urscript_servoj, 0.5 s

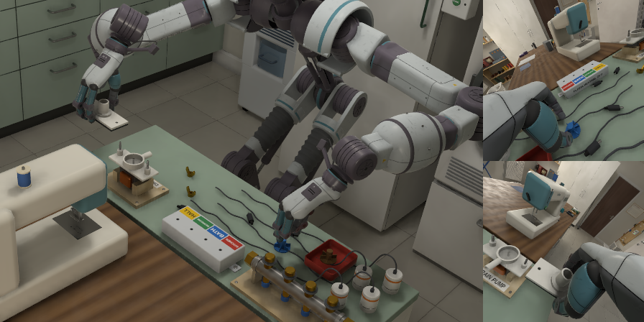R joints 100 29 -46 108 40 -101 48, 803 -72 150, 3 0 -100, 100 6 3, 52, tips 22 22 153, 29 94 155, 6 94 155. L joints 81 87 -46 103 91 -52 9, 694 537 56, -2 -16 -99, -99 14 0, 18, tips 21 -31 154, 23 -85 155, 9 -54 93. Torso joints 287. Base. Camera 1897 1350 1211, -64 -53 -55, -68 72 10
servoj([1.7404, 0.5054, -0.8018, 1.8834, 0.7058, -1.7714, 0.8326]) # right
rq_move(144) # right
set_thumb([0.022, 0.022, 0.153]) # right
set_index([0.029, 0.094, 0.155]) # right
set_middle([0.006, 0.094, 0.155]) # right
servoj([1.4108, 1.5198, -0.8013, 1.7964, 1.5956, -0.9025, 0.1549]) # left
rq_move(217) # left
set_thumb([0.021, -0.031, 0.154]) # left
set_index([0.023, -0.085, 0.155]) # left
set_middle([0.009, -0.054, 0.093]) # left
set_torso([0.287])
set_base([0.000, 0.000, 0.0000])

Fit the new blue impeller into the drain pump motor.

servoj([1.7405, 0.5057, -0.8009, 1.8838, 0.7065, -1.7714, 0.8327]) # right
rq_move(175) # right
set_thumb([0.023, 0.046, 0.148]) # right
set_index([0.030, 0.079, 0.151]) # right
set_middle([0.007, 0.085, 0.153]) # right
servoj([1.3817, 1.5074, -0.8158, 1.8074, 1.5603, -0.8603, 0.1799]) # left
rq_move(215) # left
set_thumb([0.022, -0.031, 0.154]) # left
set_index([0.023, -0.084, 0.155]) # left
set_middle([0.008, -0.055, 0.093]) # left
set_base([0.000, 0.000, 0.0001])
